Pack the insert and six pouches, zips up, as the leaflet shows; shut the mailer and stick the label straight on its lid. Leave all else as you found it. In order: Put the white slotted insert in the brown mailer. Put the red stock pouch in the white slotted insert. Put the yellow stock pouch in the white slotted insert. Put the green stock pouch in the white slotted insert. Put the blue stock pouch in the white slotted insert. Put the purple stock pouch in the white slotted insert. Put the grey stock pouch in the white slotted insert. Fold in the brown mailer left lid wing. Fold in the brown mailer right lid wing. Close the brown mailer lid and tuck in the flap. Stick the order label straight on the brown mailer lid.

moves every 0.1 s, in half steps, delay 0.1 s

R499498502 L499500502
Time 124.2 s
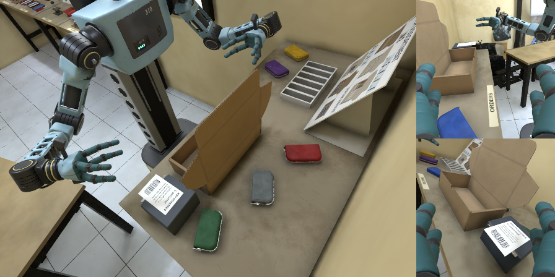C552 R414626338597513520523464410112t519434631i519566631m481566631r481434631e346641399 L514627445433507426427510567112t519566631i519434631m481434631r481566631e489648523

R499494502 L499494502
R499482502e500484500 L499484502e500484500
R499466502e500468500 L499466502e500466500
R499448502e500452500 L499450502e500452500
R498436504e499446497 L498436504e503446499
R498436504e499446497 L498438504e503446499
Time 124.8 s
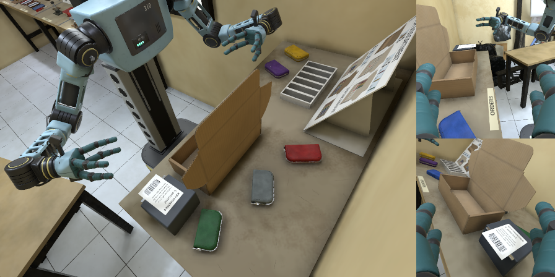C552 R414620338597513520523464410112t519434631i519566631m481566631r481434631e346634399 L514621445433507426427509567112t519566631i519434631m481434631r481566631e489641523

R499442502e501446498 L499442502e503446499
R499444502e501446498 L499444502e500446500
R499444502e501446498 L499444502e501446498
R499446502e500446500 L499446502e500446500
R499446502e500446500 L499448502e500446500
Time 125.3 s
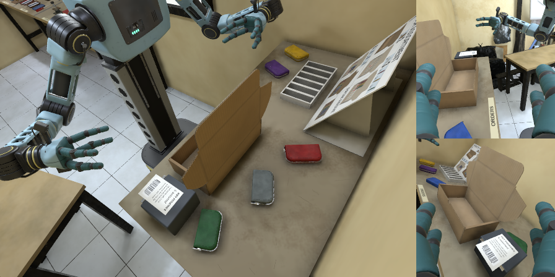C552 R414608338597513520523464410112t519434631i519566631m481566631r481434631e346623398 L513608445433507426427509567112t519566631i519434631m481434631r481566631e489630523

R499446502e500446500 L499446502e500446500
R499452502e501448503 L499452502e498448499
R499464502e500454504 L499464502e496454500
L498480504
hold
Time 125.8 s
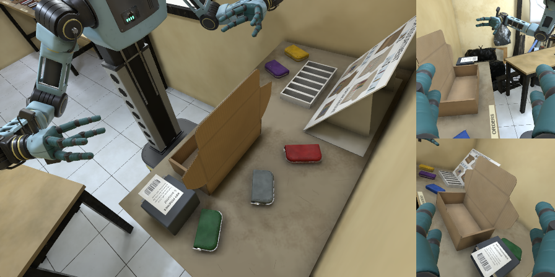C552 R414598338597513520523464410112t519434631i519566631m481566631r481434631e346613399 L514599445433507426427509567112t519566631i519434631m481434631r481566631e489620523

hold
L499498502
R498496504
hold
hold
B505498498
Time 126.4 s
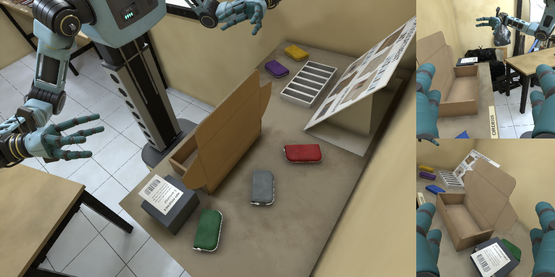C552 R414598338597513520523464410112t519434631i519566631m481566631r481434631e346613399 L513599445433507426427509567112t519566631i519434631m481434631r481566631e489620524

B517492494
B531485489
B542480485
B547477483
R502502494 B546477484
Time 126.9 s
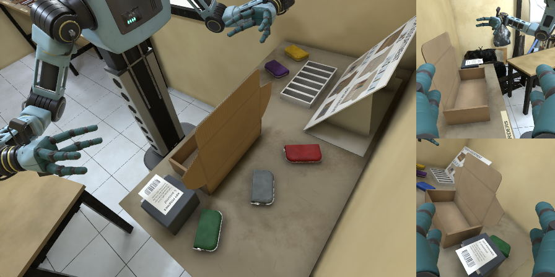C552 R417598321598513516519464409112t519434631i519566631m481566631r481434631e352613385 L521599424430507429430509570112t519566631i519434631m481434631r481566631e499620503

B539481486
B527487490
B512494495
hold
hold
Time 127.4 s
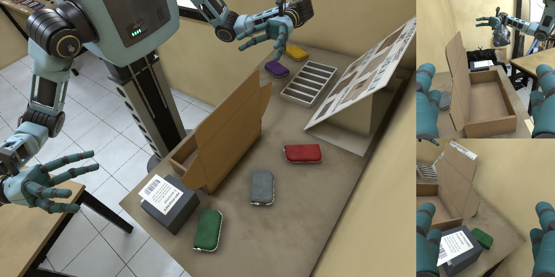C552 R418598308598513513516464408112t519434631i519566631m481566631r481434631e355613375 L525599408428507431432509573112t519566631i519434631m481434631r481566631e505620489

hold
hold
hold
hold
hold
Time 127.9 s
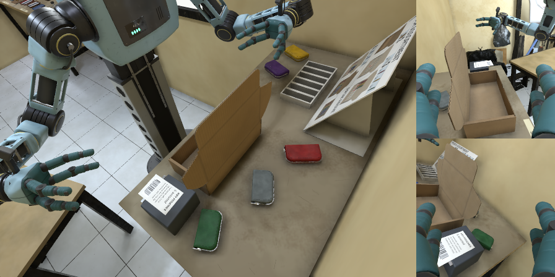C552 R418598308598513513516464408112t519434631i519566631m481566631r481434631e355613374 L525599408428507431432509573112t519566631i519434631m481434631r481566631e506620488

hold
hold
hold
L505504504504496502500t500495500i500505500m500505500r500495500
L511510509508490501500
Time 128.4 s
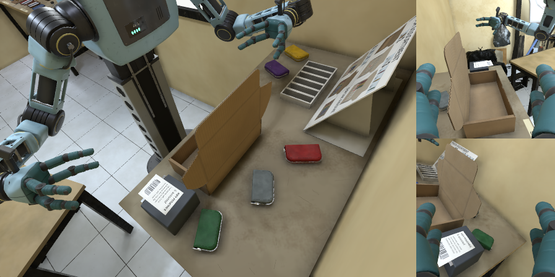C552 R418598309598513513516464408112t519434631i519566631m481566631r481434631e355613374 L525599408428507431431509572112t519565631i519435631m481435631r481565631e506620489

L521520518514480502500t500495500i500505500m500505500r500495500
L530526522521472502500t500498501i500504501m500504501r500496501
L537534525525466502500t500494501i500510502m500510502r500490502
L541536526529464504500t500498501i500503501m500503501r500497501
L543538527531462505500t500496500i500506501m500506501r500494501
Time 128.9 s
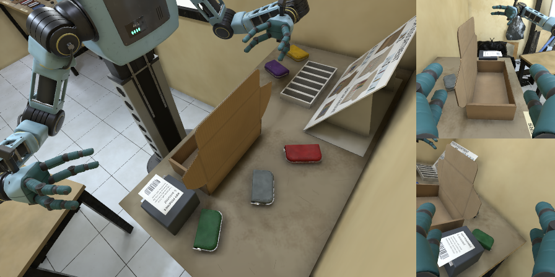C552 R418598309598513513516464408112t519434631i519566631m481566631r481434631e355613375 L531605412442517420419498558096t519557632i519445633m481445633r481555633e503620496

L543538527532460503500t500502499i500496499m500496499r500504499
L541540526532460503500
L541540526530460502500t500503499
L541540526529462504500i500498499m500498499r500502499
L543540527529462504500r500501499
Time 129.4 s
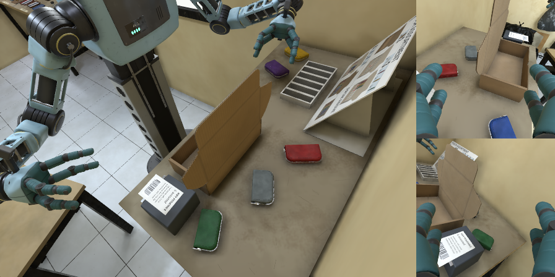C552 R418598309598513513516464408112t519434631i519566631m481566631r481434631e355613374 L541614417466535413406486531102t519559631i519441632m481441632r481559632e500619505

L544538525531460505500
L544538525532460503500
L542538524532460503500
L542538524532460503500
L542538524532460503500
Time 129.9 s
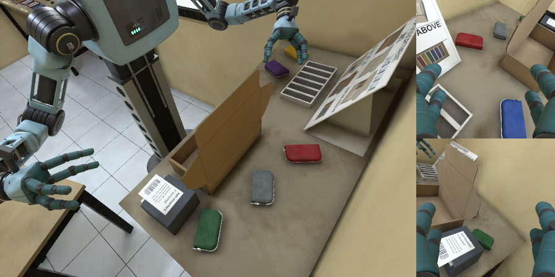C552 R418598309598513513516464408112t519434631i519566631m481566631r481434631e355613374 L551622421489554417402480499103t519559631i519441631m481441631r481559631e499617510

L544538525532460503500
L544538525530460502500
L542538524530462502500
L543540523532462503500
L543538523532460503500
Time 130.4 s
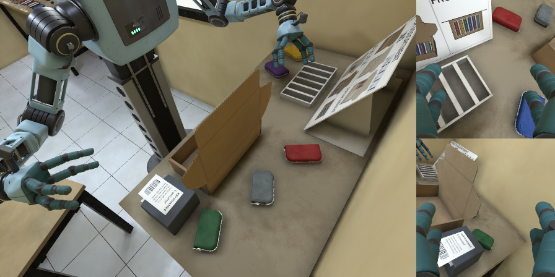C552 R418598309598513513516464408112t519434631i519566631m481566631r481434631e355613374 L560631426508570429406481471103t519560631i519441631m481441631r481559631e500616512

L544538523532460503500
L544538523532460503500
L543540523532460503500
L543540523530460502500
L541538522530462502500
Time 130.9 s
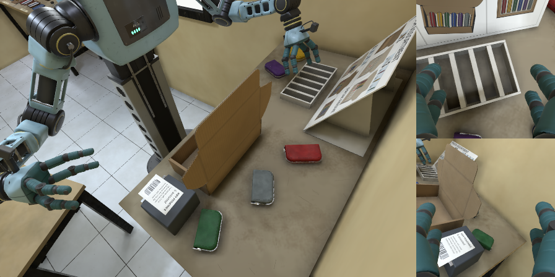C552 R418598309598513513516464408112t519434631i519566631m481566631r481434631e355613374 L571640431525585454421490439103t519560631i519441631m481441631r481559631e505614509

L540534519527464503500
L532528516523470501500
L525520513517478501500
L513512510511486500500
hold
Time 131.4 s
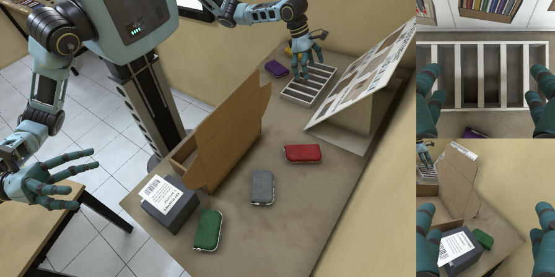C552 R418598309598513513516464408112t519434631i519566631m481566631r481434631e355613375 L578646434531591473435499424103t519560631i519441631m481441631r481559631e509614503

hold
hold
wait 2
L503510499500502500500
L505522498
L511538496
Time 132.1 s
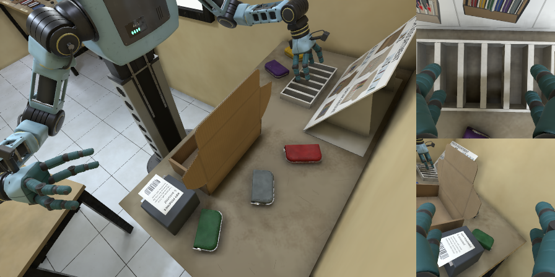C552 R418598309598513513516464408112t519434631i519566631m481566631r481434631e355613374 L578647435531591474436500423103t519560631i519441631m481441631r481559631e510614503

L514550497500502500500
L512556497
L510552498498502499500
L505534498e503498503
Le513484516
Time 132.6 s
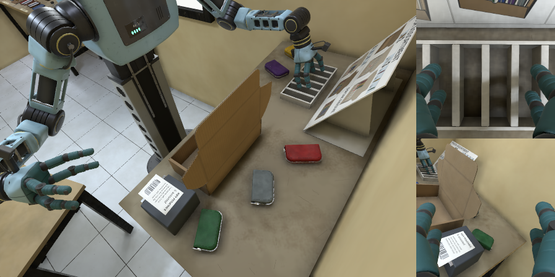C552 R418598309598513513516464408112t519434631i519566631m481566631r481434631e355613374 L581658433530591473435500424103t519560631i519441631m481441631r481559631e509615501

L499508502t500493500i500507500m500507500r500492500e520478524
L498510504500500500500t500488500i500512500m500512500r500488500e514482517
L498518504t500496500i500501500m500501500r500498500
L499516502t500496501i500507501m500507501r500493501
L499514502t500493501i500512501m500512501r500487501
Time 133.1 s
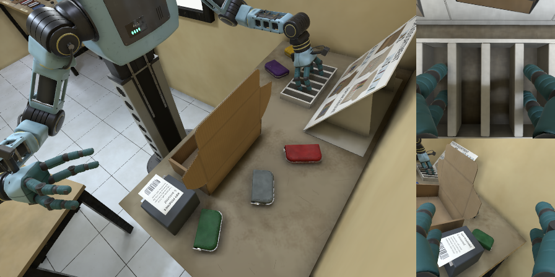C552 R418598309598513513516464408112t519434631i519566631m481566631r481434631e355613375 L581661433531591473435500424089t519552631i519447631m481447631r481553631e511612504

Lt500490501i500517501m500517501r500483501
hold
Lt500491501
L499502502
L499494502
L499482502
L497462501500502500500
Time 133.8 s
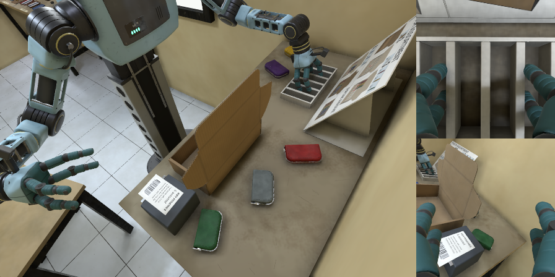C552 R418598309598513513516464408112t519434631i519566631m481566631r481434631e355613374 L581661433530591473435500424085t519550632i519449632m481449632r481551631e511612504

L489442500500504500500
L471434496497510501500
L447434490497516503500
L417440480496524505500
L394448472496526505500
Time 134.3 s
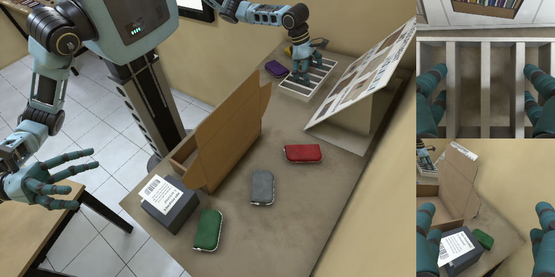C552 R418598309598513513516464408112t519434631i519566631m481566631r481434631e355613375 L575650432528591470430499429085t519550632i519449632m481449632r481550631e511611508

L377456462495526507500
L370462457496522505500
L366468451498518506500e485512500
L366472447498514504500
L370474444498510504500
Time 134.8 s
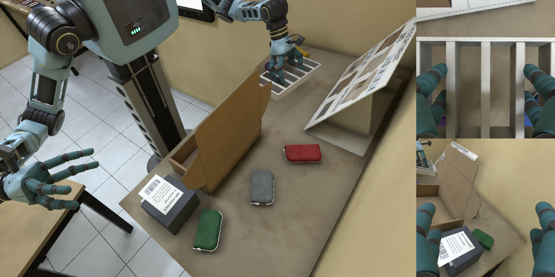C552 R418598309598513513516464408112t519434631i519566631m481566631r481434631e355613374 L550641424521591464420495441085t519550632i519449632m481449632r481550631e507613510

L369476439
L372478434498504504500
L373480430
L377480425499500502500
L379484422500498500500
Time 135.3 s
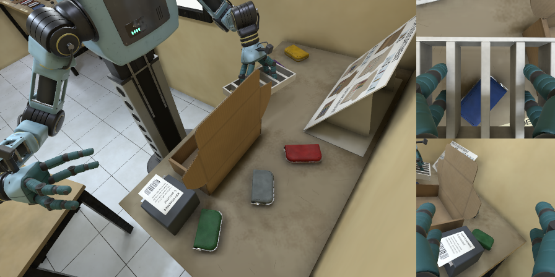C552 R418598309598513513516464408112t519434631i519566631m481566631r481434631e355613374 L523637411519591464418494444085t519550632i519449632m481449632r481550631e504619498

L384486415500494500500e475526391
L388490411500492500500e472520383
L394492402500488500500e464512376
L403496397501486498500e457504373
L413500388502482496500e451494370
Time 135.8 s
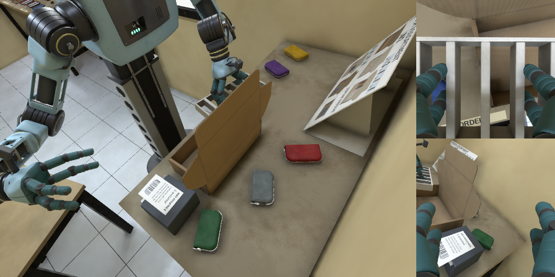C552 R418598309598513513516464408112t519434631i519566631m481566631r481434631e355613374 L499635392521592466421495438085t519550632i519449632m481449632r481550631e497624473

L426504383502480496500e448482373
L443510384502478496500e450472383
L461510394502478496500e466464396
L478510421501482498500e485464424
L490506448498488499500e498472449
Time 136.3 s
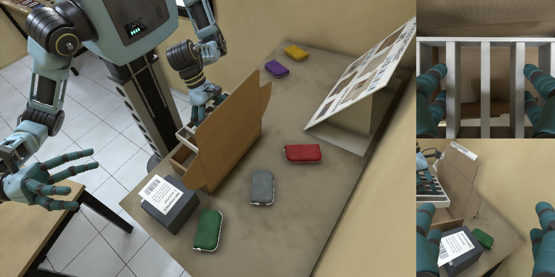C552 R418598309598513513516464408112t519434631i519566631m481566631r481434631e355613375 L486636368529592473432500427085t519550632i519449632m481449632r481550631e488618449

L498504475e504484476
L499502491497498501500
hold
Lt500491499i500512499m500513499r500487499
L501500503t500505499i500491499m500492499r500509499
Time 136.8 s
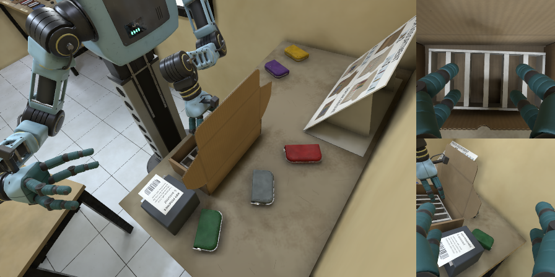C552 R418598309598513513516464408112t519434631i519566631m481566631r481434631e355613375 L485637363531591473435500424063t519542632i519463633m481462632r481537632e488616446

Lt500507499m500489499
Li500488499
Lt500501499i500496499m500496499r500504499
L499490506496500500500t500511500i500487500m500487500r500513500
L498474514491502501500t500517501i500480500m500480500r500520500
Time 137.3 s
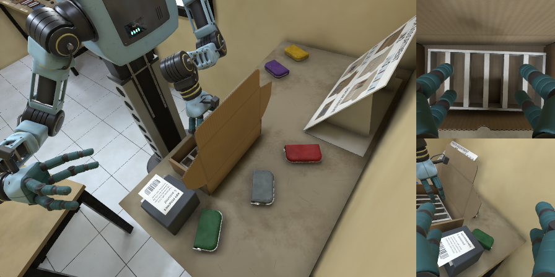C552 R418598309598513513516464408112t519434631i519566631m481566631r481434631e355613375 L485637363530591473435500424077t519547631i519454631m481454631r481546631e488616446

L500446526482506501500
L501418538471510501500t500510499
L505394544462512501500m500496499e528514540
L511378546456514501500e533508540
L518368540455516498500e534502532
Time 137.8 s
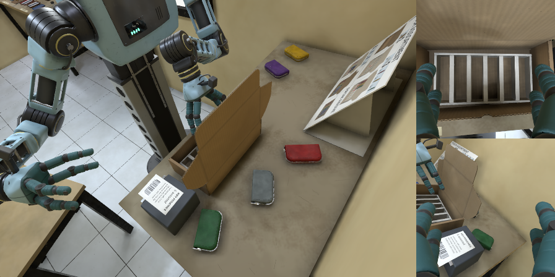C552 R418598309598512513517464408112t519434631i519566631m481566631r481434631e355613375 L485623368527585455431485430112t519566631i519434631m481434631r481566631e493619453

L528366532456516496500e534496521
L539366521457518494500e536490511
L550370511457518493500e539486506
L564378497461522490500e542480503
L579388484465522485500
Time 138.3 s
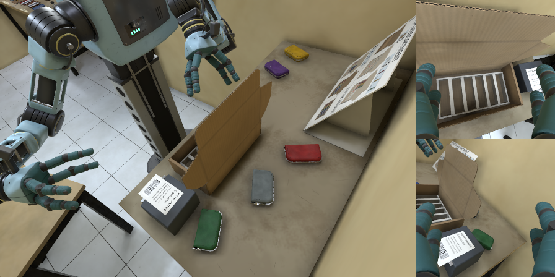C552 R418598309598512513516464408112t519434631i519566631m481566631r481434631e355613375 L492595372521566428422467447112t519566631i519434631m481434631r481566631e501617457

L593408470470524483500
L607430459476526481500
L616462452485528478500
L621496447492528477500
L618530448501528478500
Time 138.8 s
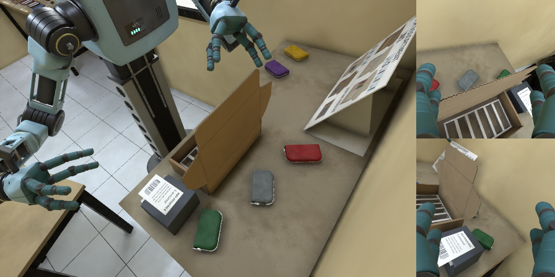C552 R418598309598513513516464408112t519434631i519566631m481566631r481434631e355613375 L512580364513551415410470468112t519566631i519434631m481434631r481566631e510612457

L612558452507528479500
L602582461512526481500e534478517
L592598468517524481500
L581612474520522485500
L572620479522520485500
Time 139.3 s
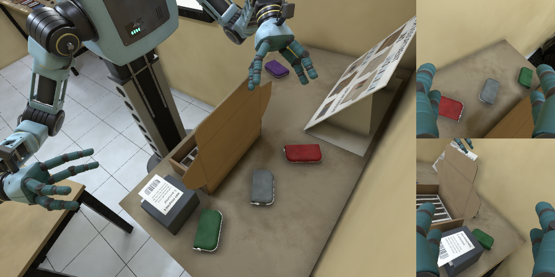C552 R418598309598513513516464408112t519434631i519566631m481566631r481434631e355613375 L533594354504557418402486486112t519566631i519434631m481434631r481566631e517607460

L563628486523518488500
L557632490524518489500
L552634496526518490500
L546636498526518490500
L540634502525516491500
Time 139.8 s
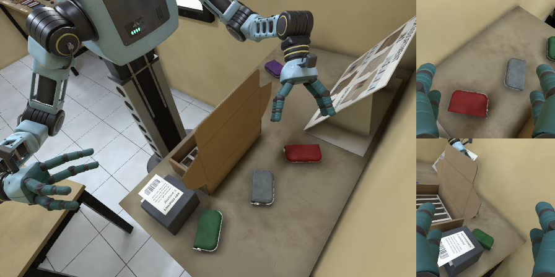C552 R418598309598513513516464408112t519434631i519566631m481566631r481434631e355613375 L545619350498568427400494497112t519566631i519434631m481434631r481566631e518605458

L535632504525514493500
L528612506520512493500
L521588507518508495500
L512554507511506496500
L506528507
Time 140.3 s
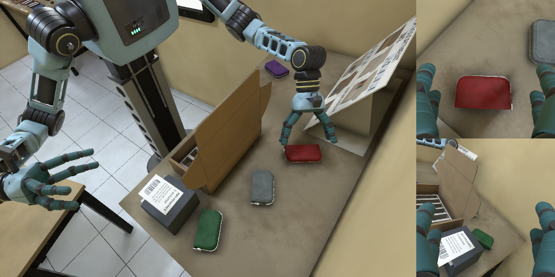C552 R418598309598513513516464408112t519434631i519566631m481566631r481434631e355613375 L552645350495580440400499508112t519566631i519434631m481434631r481566631e517601450

hold
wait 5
L498498504
hold
L500498504
hold
